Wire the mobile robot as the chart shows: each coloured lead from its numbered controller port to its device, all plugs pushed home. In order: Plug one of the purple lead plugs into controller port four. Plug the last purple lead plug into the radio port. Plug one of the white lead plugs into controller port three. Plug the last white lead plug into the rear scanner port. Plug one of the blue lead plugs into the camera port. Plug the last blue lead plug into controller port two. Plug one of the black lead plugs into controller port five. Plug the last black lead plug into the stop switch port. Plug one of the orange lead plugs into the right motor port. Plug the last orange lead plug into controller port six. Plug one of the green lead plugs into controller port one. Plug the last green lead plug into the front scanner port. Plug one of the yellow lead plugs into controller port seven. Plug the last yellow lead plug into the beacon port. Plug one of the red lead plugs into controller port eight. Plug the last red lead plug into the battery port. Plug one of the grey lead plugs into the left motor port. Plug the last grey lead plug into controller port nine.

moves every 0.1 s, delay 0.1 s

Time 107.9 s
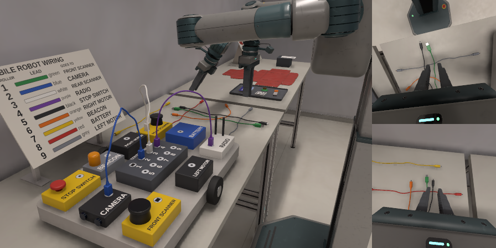C523 R512615616451582530551500586025e591528659 L576607566502600498450500414025e513535512

R498533502510497518500 L552527502495497491500
R498528501509497517500 L546524502496498492500
R498521500507498513500 L535518501497498494500
R499514498505498509500e500520493 L524512501499499496500
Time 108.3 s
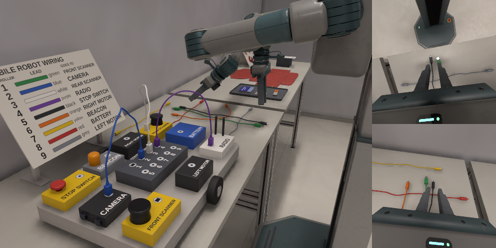C523 R511625617436569535548500588025e592539657 L591615567511599493452499412025e518544518

R500507498503499505500 L513506499
hold
hold
hold
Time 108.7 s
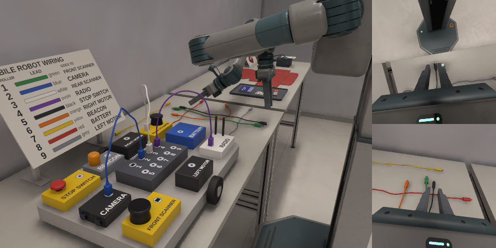C523 R511629617430562537547500588025e593544656 L597618568515599492453500412025e521548521

hold
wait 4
R495500502
R489502505500499500500
R481505508500498500500
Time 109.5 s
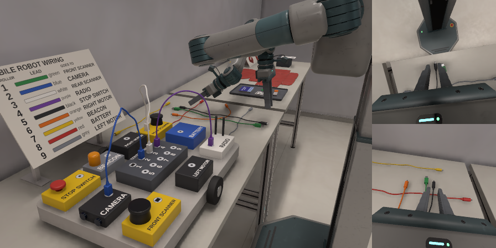C523 R509630618430562537547500588025e592544656 L597618568515599492453500412025e521548521

R476508510500497500500
R476510511
R479511509500498500500
R485512506
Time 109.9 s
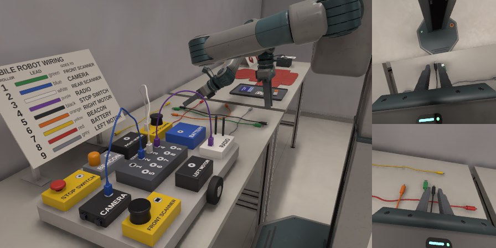C523 R501633622430562535545500590025e591545655 L597618568515599492453500412025e521548521

R491511503
R496509501
R499506500
hold
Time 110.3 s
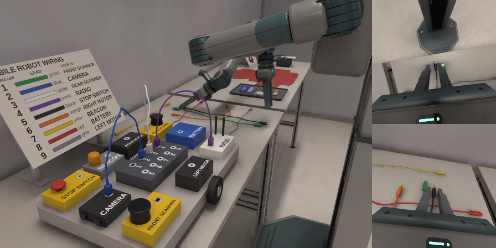C523 R499637623429562534544500590025e591547653 L597618568515599492453500412025e521548521

hold
hold
R501501499500500500475
hold
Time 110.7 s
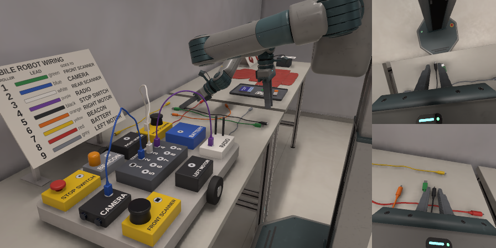C523 R499637623429561534544500590025e591547653 L597618568515599492453500412025e521548521

hold
L500499499
hold
R501498500500500498500 L499500499499500499500
R501496499499500496500 L498501500498500497500
